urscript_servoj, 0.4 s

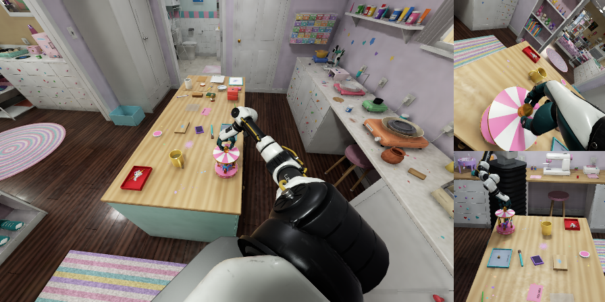R joints 26 44 71 72 -83 -61, 480 -466 200, 0 -1 -100, 65 76 -1, 26, tips 15 27 124, 24 68 125, 6 67 125, -10 40 66, -21 39 59. Torso joints 458. Base. Head -44 47. Camera 48 -58 803, 50 -47 -73, -69 -72 0
servoj([0.4453, 0.7700, 1.2433, 1.2550, -1.4570, -1.0647])
rq_move(187)
set_thumb([0.015, 0.027, 0.124])
set_index([0.024, 0.068, 0.125])
set_middle([0.006, 0.067, 0.125])
set_ring([-0.010, 0.040, 0.066])
set_little([-0.021, 0.039, 0.059])
set_torso([0.458])
set_base([0.000, 0.000, 0.0000])
set_head([-0.7616, 0.8125])

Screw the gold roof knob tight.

servoj([0.4962, 0.7533, 1.1835, 1.2608, -1.5218, -1.1729])
rq_move(196)
set_thumb([0.015, 0.025, 0.124])
set_index([0.024, 0.064, 0.125])
set_middle([0.006, 0.062, 0.125])
set_little([-0.022, 0.039, 0.059])
set_base([0.000, 0.000, -0.0002])
